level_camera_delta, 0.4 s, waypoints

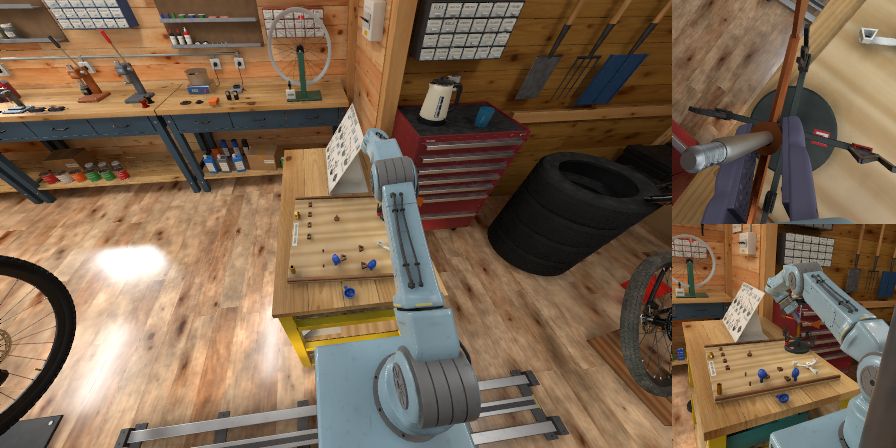R 243 542 682, 54 74 -39, -59 0 -81, 19. Base. Camera 709, 0 74 67, 100 0 0

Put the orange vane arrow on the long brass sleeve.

R500501500500500500515 B500500500
